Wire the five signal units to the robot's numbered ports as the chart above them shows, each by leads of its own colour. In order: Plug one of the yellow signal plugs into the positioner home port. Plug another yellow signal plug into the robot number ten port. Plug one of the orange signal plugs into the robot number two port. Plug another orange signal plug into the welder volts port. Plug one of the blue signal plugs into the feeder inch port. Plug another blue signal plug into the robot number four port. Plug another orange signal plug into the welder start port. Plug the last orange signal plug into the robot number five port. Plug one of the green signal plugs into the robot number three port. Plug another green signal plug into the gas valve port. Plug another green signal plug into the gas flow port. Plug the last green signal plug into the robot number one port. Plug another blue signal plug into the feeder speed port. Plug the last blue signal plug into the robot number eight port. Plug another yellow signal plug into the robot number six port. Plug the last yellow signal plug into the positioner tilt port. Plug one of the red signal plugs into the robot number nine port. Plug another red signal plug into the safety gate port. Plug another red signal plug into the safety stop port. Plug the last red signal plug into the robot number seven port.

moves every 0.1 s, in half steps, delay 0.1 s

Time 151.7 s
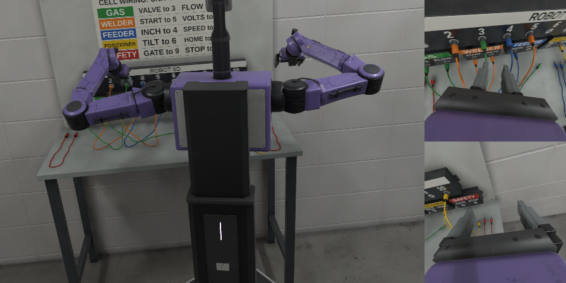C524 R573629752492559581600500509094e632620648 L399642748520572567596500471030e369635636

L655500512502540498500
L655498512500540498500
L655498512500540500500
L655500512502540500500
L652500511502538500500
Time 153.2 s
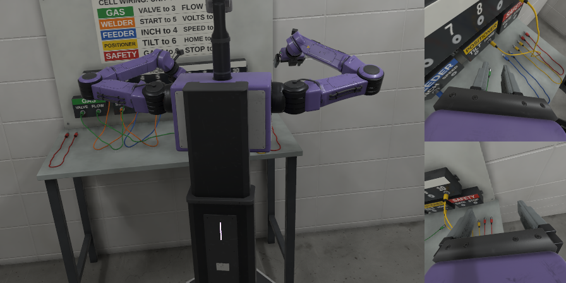C524 R573629752492559581600500509094e632620649 L467651754555571544563500422030e374621674

L516594509
L508610511
L503626514
L499636514
L498642513
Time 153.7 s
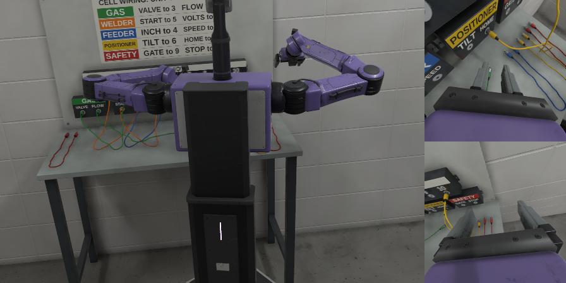C524 R573629752492559581600500509094e632620649 L470675757556571543560500420030e376624679

L498628511
L498604509
L497570507
L498538502500500500500
hold
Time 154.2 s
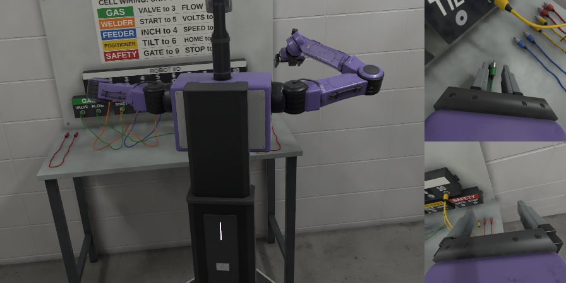C524 R573629752492559580600500509094e632620649 L469694759556571543560500420030e379627683

hold
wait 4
L500508502
L505516505500498500500
L508530509
L512536512500496500500
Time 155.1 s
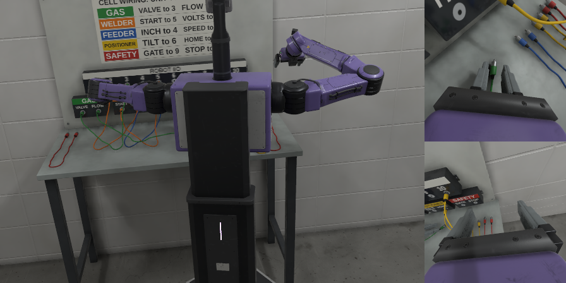C524 R573629752492559581600500509094e632620649 L470696759556571543561500420030e379628684

L512538512
L510530510500496500500
L507518507
L502510502
hold
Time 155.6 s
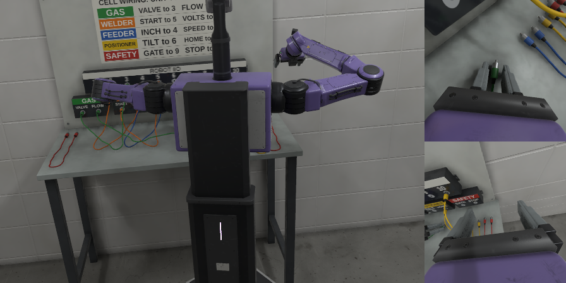C524 R573629752492559580600500509094e632620649 L472702761555571544562500422030e382630688

L500500500500500500470
hold
hold
hold
hold
